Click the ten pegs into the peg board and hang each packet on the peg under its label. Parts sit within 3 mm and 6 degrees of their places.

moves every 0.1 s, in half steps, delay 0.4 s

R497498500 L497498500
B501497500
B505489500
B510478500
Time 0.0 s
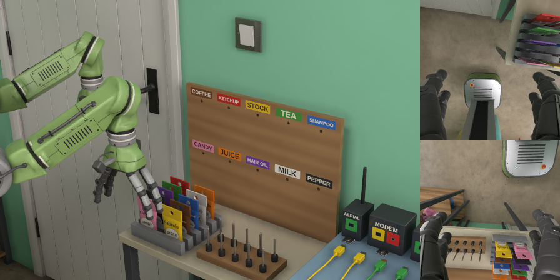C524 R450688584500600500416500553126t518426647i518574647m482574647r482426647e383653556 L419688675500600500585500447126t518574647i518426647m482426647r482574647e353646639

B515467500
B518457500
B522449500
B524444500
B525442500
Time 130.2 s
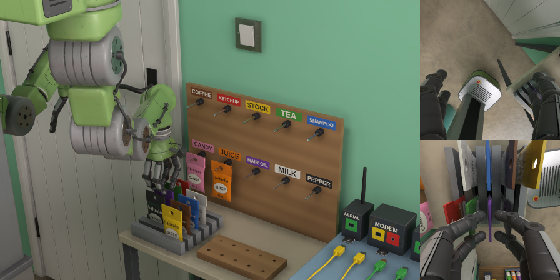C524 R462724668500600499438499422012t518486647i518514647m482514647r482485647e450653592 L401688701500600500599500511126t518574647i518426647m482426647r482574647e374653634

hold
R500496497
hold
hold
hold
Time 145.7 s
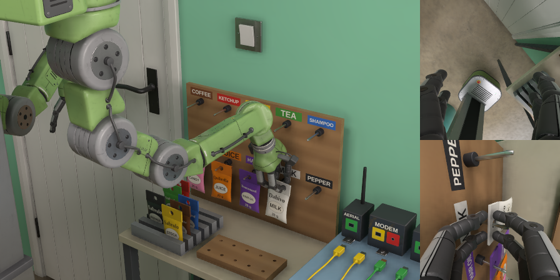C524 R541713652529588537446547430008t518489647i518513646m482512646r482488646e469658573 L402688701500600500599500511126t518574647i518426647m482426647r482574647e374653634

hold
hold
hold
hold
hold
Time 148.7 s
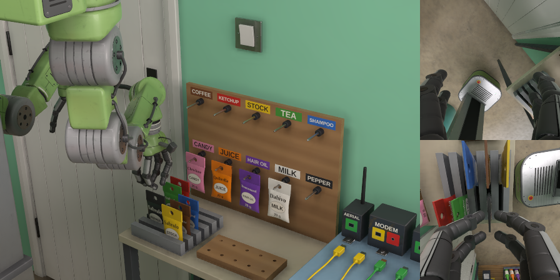C524 R457715661500600500437500423012t518486647i518514646m482514647r482486646e447654584 L401688701500600500599500511126t518574647i518426647m482426647r482574647e374653634

hold
R500516497
R501536499501498501500
R501546499
R501542499
R500526497
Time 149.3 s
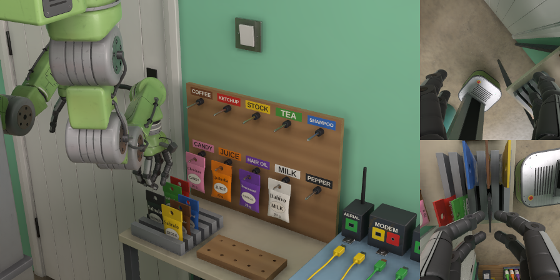C524 R457715661500600500437500423012t518486647i518514646m482514647r482486646e447654584 L401688701500600500599500511126t518574647i518426647m482426647r482574647e374653634

hold
hold
hold
hold
hold
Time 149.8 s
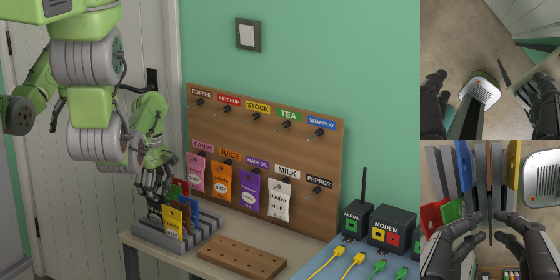C524 R457725661500600500437500422012t518486647i518514646m482514647r482486646e448657585 L401688701500600500599500511126t518574647i518426647m482426647r482574647e374653634

Rt500505500i500496500m500495500r500504500
hold
Rt500505500i500496500m500495500r500504500
Rt500505500i500495500m500494500r500505500
Rt500505500m500494500r500505500
Rt500501500i500495500r500505500
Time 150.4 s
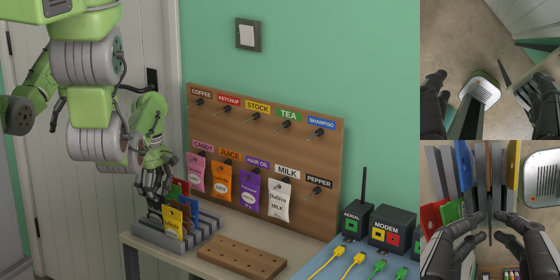C524 R457725661500600500437500422007t518489647i518512646m482512647r482488646e448657584 L401688701500600500599500511126t518574647i518426647m482426647r482574647e374653634

Rt500502499i500497499m500496498r500502499
Rt500506497i500492496m500491495r500507496
Rt500510495i500488494m500487493r500512494
Rt500510495i500487494m500486493r500514493
Ri500488494m500487494r500513494
hold
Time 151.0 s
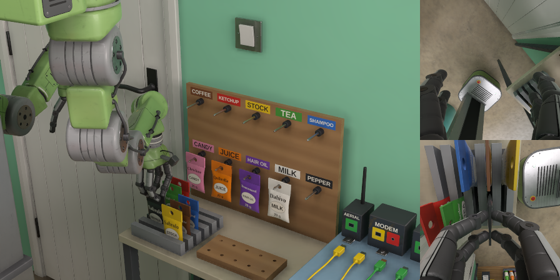C524 R457724661500600500437500422001t518492647i518508647m482508647r482491647e448657584 L401688701500600500599500511126t518574647i518426647m482426647r482574647e374653634

R500488497
R500468497
R500440497
R501418499
R500400497
